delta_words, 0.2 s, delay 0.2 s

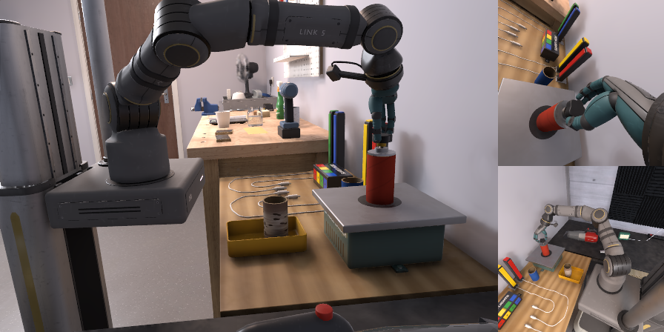R 259 121 702, 0 100 0, 56 0 83, 37, tips 12 14 105, 18 64 105, 4 64 106. Base. Camera 365, -1 24 97, 100 5 0

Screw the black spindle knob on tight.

R left 1 down 1 near 1 ccw 11 close 21t502517497i499491499m500496499 B500500500
